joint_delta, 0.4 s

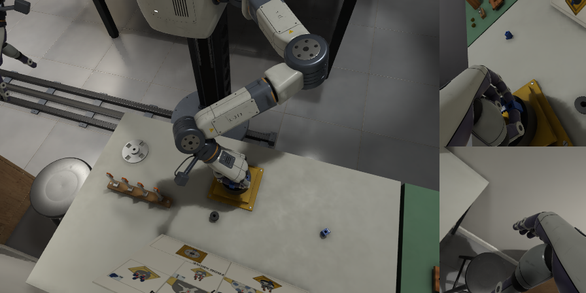R joints 96 58 -69 112 -106 91 -129, 541 -253 291, 0 0 -100, 100 0 0, 96, tips 15 -12 123, 21 106 124, 4 106 125, -13 107 122, -28 104 102. L joints 92 44 -104 92 65 -106 137, 567 338 66, 0 3 -100, -1 -100 -3, 3, tips 18 -33 106, 18 -58 108, 7 -45 63, -10 -43 55, -22 -42 51. Torso joints 627. Camera 850 448 834, -44 -21 -87, -32 94 -7

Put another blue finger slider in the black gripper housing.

L496498497498496500501497t500495497i501508496r500500500l500500500
